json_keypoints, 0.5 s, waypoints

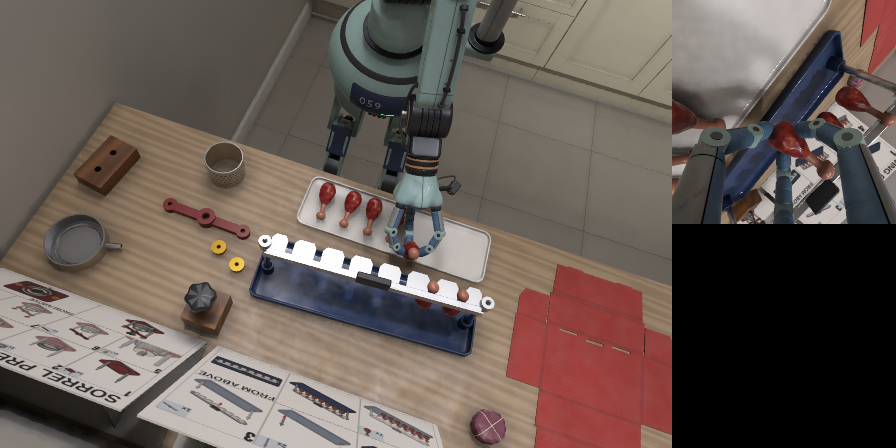R 485 149 74, 67 17 -72, 71 14 69, 28, tips 0 -22 144, 19 11 144, -19 11 144. Base. Camera 908 41 910, -46 -5 -89, -27 96 9
{"arm": {"points": [404.4, 128.0, 160.6, 468.0, 145.6, 57.5, 502.1, 152.2, 91.0], "thumb": [0.0, -22.4, 144.1], "index": [18.9, 11.0, 143.7], "middle": [-19.4, 10.7, 143.7]}, "base": [0.0, 0.0, 0.000]}

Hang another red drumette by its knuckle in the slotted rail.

{"arm": {"points": [408.9, 130.7, 127.3, 512.2, 140.9, 64.7, 524.9, 145.2, 95.4], "thumb": [0.0, 5.2, 128.0], "index": [-14.8, -8.1, 118.7], "middle": [14.4, -8.3, 118.7]}, "base": [0.2, -0.1, 0.000]}
